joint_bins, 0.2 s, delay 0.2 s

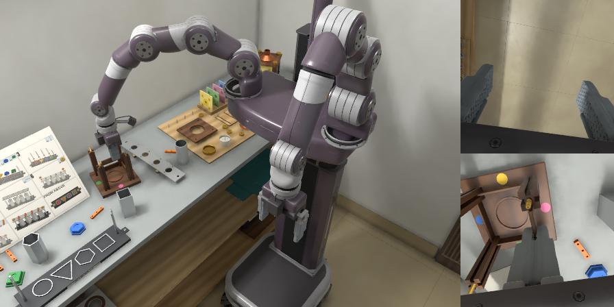R joints 45 56 28 63 1 33 -30, 396 -518 156, 0 1 -100, 27 96 1, 3. L joints 3 15 24 112 0 29 -3, 389 207 332, 0 0 -100, 0 100 0, 94. Torso joints 897. Base. Camera 946 536 1108, -57 -50 -65, -66 75 -1

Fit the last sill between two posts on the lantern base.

128 139 127 121 128 125 128 0 128 128 128 128 128 128 128 255 128 128 128 128
